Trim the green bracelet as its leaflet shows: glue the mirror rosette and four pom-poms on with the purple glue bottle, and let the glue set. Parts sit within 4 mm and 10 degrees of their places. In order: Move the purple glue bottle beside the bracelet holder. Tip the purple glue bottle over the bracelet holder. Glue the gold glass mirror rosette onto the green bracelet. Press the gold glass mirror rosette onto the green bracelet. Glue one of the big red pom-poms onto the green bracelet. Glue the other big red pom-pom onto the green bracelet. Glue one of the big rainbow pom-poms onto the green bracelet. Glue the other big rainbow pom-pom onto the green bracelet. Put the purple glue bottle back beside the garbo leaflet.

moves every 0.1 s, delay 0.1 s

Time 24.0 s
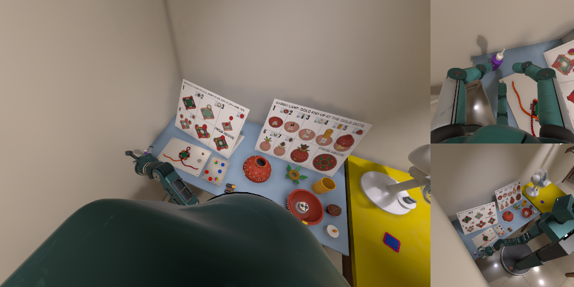C557 R414664339467554578591495542043t500470653i526515652m474515653e494646255

R503499497521488480500
R502499497521488479500
R501498497521488479500
R501498497521488479500
R501498498520488478500
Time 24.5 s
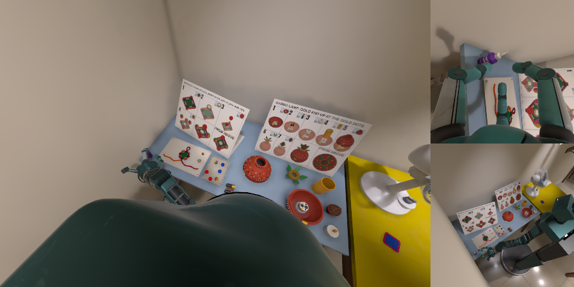C557 R415663338466536587572450548043t500470653i526515652m474515653e495647253

R500498498520488478500
R499498498519488478500
R498500498519487477500
R498499499518487477500
R498500499518488476500
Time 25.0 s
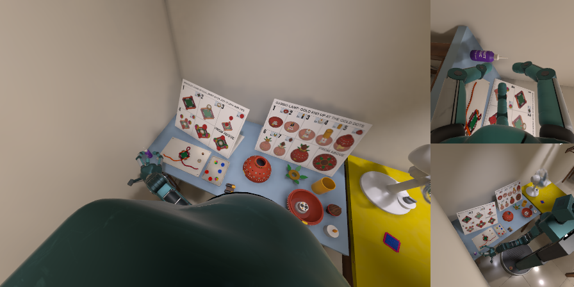C557 R414661337455518588528410533043t500470653i526515652m474515653e496647251

R498500499517488476500
R497500499517488476500
R498500500516488475500
R498500500516488475500
R497500500515488475500
